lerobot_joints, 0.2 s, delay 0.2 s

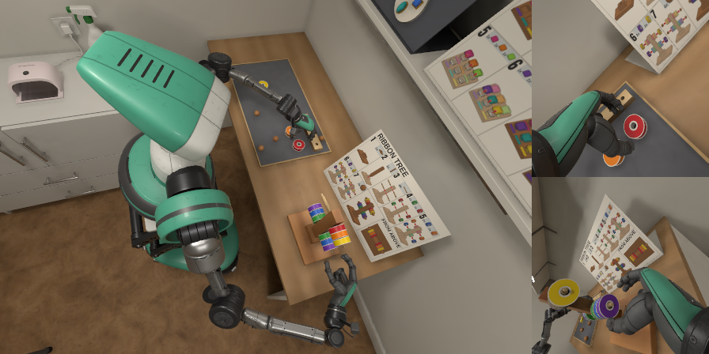R joints 10 44 26 74 124 -85 17, 466 -417 927, -2 100 4, 98 3 -20, 61, tips 15 9 124, 23 85 125, 6 85 125, -10 40 66, -22 39 59. L joints 73 46 -68 110 46 -73 50, 552 111 870, -1 0 -100, -98 20 1, 61, tips 15 -8 125, 24 -84 126, 6 -85 126, -9 -39 64, -21 -38 58. Torso joints 202. Base. Camera 100 -411 1783, 24 37 -90, 95 -30 13
{"right_j1.pos": 10.1, "right_j2.pos": 44.4, "right_j3.pos": 25.8, "right_j4.pos": 74.2, "right_j5.pos": 123.6, "right_j6.pos": -84.8, "right_j7.pos": 16.9, "right_grip.pos": 64, "right_thumb_x.pos": 14.6, "right_thumb_y.pos": 8.6, "right_thumb_z.pos": 124.2, "right_index_x.pos": 23.3, "right_index_y.pos": 84.6, "right_index_z.pos": 125.4, "right_middle_x.pos": 6.1, "right_middle_y.pos": 84.6, "right_middle_z.pos": 125.1, "right_ring_x.pos": -10.1, "right_ring_y.pos": 40.0, "right_ring_z.pos": 66.0, "right_little_x.pos": -21.6, "right_little_y.pos": 38.8, "right_little_z.pos": 59.4, "left_j1.pos": 73.4, "left_j2.pos": 46.4, "left_j3.pos": -67.7, "left_j4.pos": 110.4, "left_j5.pos": 46.4, "left_j6.pos": -73.3, "left_j7.pos": 49.7, "left_grip.pos": 64, "left_thumb_x.pos": 14.6, "left_thumb_y.pos": -8.4, "left_thumb_z.pos": 124.6, "left_index_x.pos": 24.2, "left_index_y.pos": -84.3, "left_index_z.pos": 125.6, "left_middle_x.pos": 6.5, "left_middle_y.pos": -85.1, "left_middle_z.pos": 125.6, "left_ring_x.pos": -9.4, "left_ring_y.pos": -39.3, "left_ring_z.pos": 64.2, "left_little_x.pos": -21.2, "left_little_y.pos": -37.9, "left_little_z.pos": 57.9, "t1.pos": 202.3, "forward.pos": 0.0, "left.pos": 0.0, "turn_left.pos": 0.0}

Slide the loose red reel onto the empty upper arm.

{"right_j1.pos": 10.1, "right_j2.pos": 44.4, "right_j3.pos": 25.8, "right_j4.pos": 74.1, "right_j5.pos": 123.6, "right_j6.pos": -84.8, "right_j7.pos": 16.9, "right_grip.pos": 64, "right_thumb_x.pos": 14.6, "right_thumb_y.pos": 8.5, "right_thumb_z.pos": 124.2, "right_index_x.pos": 23.3, "right_index_y.pos": 84.8, "right_index_z.pos": 125.4, "right_middle_x.pos": 6.0, "right_middle_y.pos": 84.4, "right_middle_z.pos": 125.1, "right_ring_x.pos": -10.2, "right_ring_y.pos": 40.0, "right_ring_z.pos": 66.2, "right_little_x.pos": -21.3, "right_little_y.pos": 38.8, "right_little_z.pos": 59.5, "left_j1.pos": 73.5, "left_j2.pos": 45.3, "left_j3.pos": -67.9, "left_j4.pos": 110.2, "left_j5.pos": 45.9, "left_j6.pos": -73.8, "left_j7.pos": 50.3, "left_grip.pos": 64, "left_thumb_x.pos": 14.7, "left_thumb_y.pos": -8.1, "left_thumb_z.pos": 124.5, "left_index_x.pos": 24.2, "left_index_y.pos": -84.5, "left_index_z.pos": 125.6, "left_middle_x.pos": 6.4, "left_middle_y.pos": -85.3, "left_middle_z.pos": 125.6, "left_ring_x.pos": -10.4, "left_ring_y.pos": -40.3, "left_ring_z.pos": 65.6, "left_little_x.pos": -21.2, "left_little_y.pos": -38.9, "left_little_z.pos": 58.8, "t1.pos": 202.3, "forward.pos": 0.0, "left.pos": 0.1, "turn_left.pos": 0.0}
